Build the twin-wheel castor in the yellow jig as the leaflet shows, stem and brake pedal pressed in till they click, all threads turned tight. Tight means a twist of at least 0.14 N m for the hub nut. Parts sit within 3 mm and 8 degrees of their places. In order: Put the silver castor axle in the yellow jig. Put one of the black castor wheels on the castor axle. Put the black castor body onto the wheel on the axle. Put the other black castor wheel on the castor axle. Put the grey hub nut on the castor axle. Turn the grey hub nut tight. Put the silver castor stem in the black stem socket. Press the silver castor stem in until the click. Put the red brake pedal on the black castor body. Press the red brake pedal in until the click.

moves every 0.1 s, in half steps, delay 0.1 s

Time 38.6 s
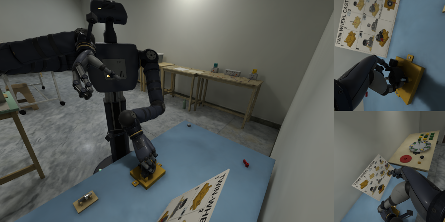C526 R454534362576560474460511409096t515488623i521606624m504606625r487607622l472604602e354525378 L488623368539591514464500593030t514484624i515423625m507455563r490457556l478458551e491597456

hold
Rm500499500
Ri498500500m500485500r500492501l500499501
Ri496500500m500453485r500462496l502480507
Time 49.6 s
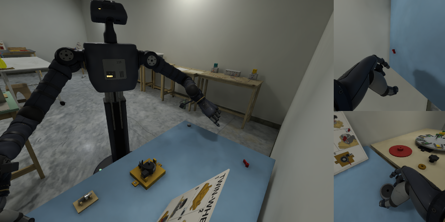C526 R409627298560580494489500401057t515498625i515595625m506543574r490540566l479539559e350587399 L574605436562576517474500597041t515492624i515415625m507456574r490460566l479461560e541573531

R500508500t500503500i500495500
R500522500t500504500
R499528502t500505500i500495500
R499528502i500495500
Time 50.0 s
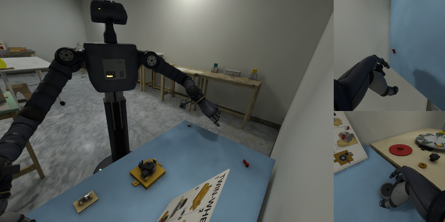C526 R409630298560580494489501401050t515502625i515590625m506543574r490540566l479539559e351588399 L574605436562576517474500597041t515492624i515415625m507456574r490460566l479461560e541573531

R500522500t500504500i500495500
R500514500t500504500i500495500
R500506500497500501500t500505500i500495500
Rt500504500i500495500
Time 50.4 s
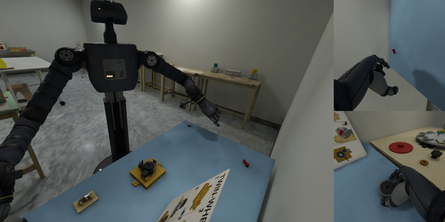C526 R409634298560580493489500401041t515507624i515583625m506543574r490540566l479539559e352589400 L574605436562576517474500597041t515492624i515415625m507456574r490460566l479461560e541573531

R500500500500500500500t500504500i500495500
Rt500504500i500495500
Rt500501500i500499500
Rt500507500i500493500m500500499r500500499l500500499
Rt501514499i501486498m500500497r500500497l501500497
Rt501518498i501483497
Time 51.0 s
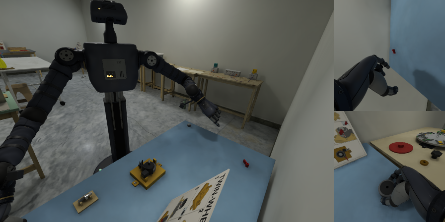C526 R409634298560580493489500401036t515510625i515579626m506543573r490540565l478539559e352589400 L574605436562576517474500597041t515492624i515415625m507456574r490460566l479461560e541573531

Rm500500497r500500497l501501497
R503488504500498500500t501519498i502482497m500500497r500500497
R510472507500496500500m500500497r500500497l500500498
R526464523500490500500m500500497r500500497l500500498e484494500
